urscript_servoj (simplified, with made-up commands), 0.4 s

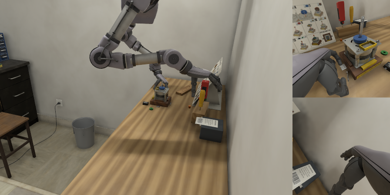R joints -40 8 138 0 -40 0, 323 -291 287, 35 -8 -93, 93 13 34, 96, tips 15 -12 123, 26 105 124, 5 106 125, -16 106 122, -40 102 103. L joints -41 22 100 70 -41 -43, 130 262 36, -22 -38 -90, -92 39 7, 23, tips 16 -20 109, 23 -73 110, 5 -44 74, -11 -40 66, -27 -38 59. Torso joints 698. Base. Camera 88 -1221 658, -4 91 -41, 100 5 3
right: servoj([-0.6984, 0.1468, 2.4014, -0.0007, -0.7062, -0.0043])
right: rq_move(0)
right: set_thumb([0.015, -0.012, 0.123])
right: set_index([0.026, 0.105, 0.124])
right: set_middle([0.005, 0.106, 0.125])
right: set_ring([-0.016, 0.106, 0.122])
right: set_little([-0.040, 0.102, 0.103])
left: servoj([-0.7089, 0.3920, 1.7373, 1.2177, -0.7218, -0.7465])
left: rq_move(194)
left: set_thumb([0.016, -0.020, 0.109])
left: set_index([0.023, -0.073, 0.110])
left: set_middle([0.005, -0.044, 0.074])
left: set_ring([-0.011, -0.040, 0.066])
left: set_little([-0.027, -0.038, 0.059])
set_torso([0.698])
set_base([0.000, 0.000, 0.0000])

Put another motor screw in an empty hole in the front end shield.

left: servoj([-0.6967, 0.3851, 1.7116, 1.2264, -0.7224, -0.7693])
left: rq_move(193)
left: set_index([0.023, -0.072, 0.110])
left: set_little([-0.027, -0.037, 0.059])
